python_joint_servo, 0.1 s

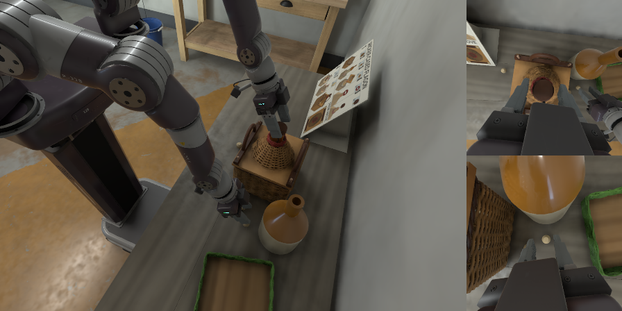R joints -15 66 26 75 1 -15 0, 552 -61 82, 46 12 -88, 24 -97 -1, 38. L joints -5 39 18 98 -1 -3 1, 567 144 268, 48 -4 -88, -10 -100 0, 60. Torso joints 888. Base. Camera 603 -359 766, -19 56 -80, 93 38 4
right.servo_j([-0.257, 1.156, 0.446, 1.302, 0.016, -0.257, 0.004])
right.gripper.move(0.038)
left.servo_j([-0.089, 0.674, 0.307, 1.714, -0.020, -0.056, 0.011])
left.gripper.move(0.060)
torso.move(0.888)
base.move(0.000, 0.000, 0.000)

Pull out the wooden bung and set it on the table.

left.servo_j([-0.090, 0.691, 0.314, 1.705, -0.025, -0.073, 0.016])
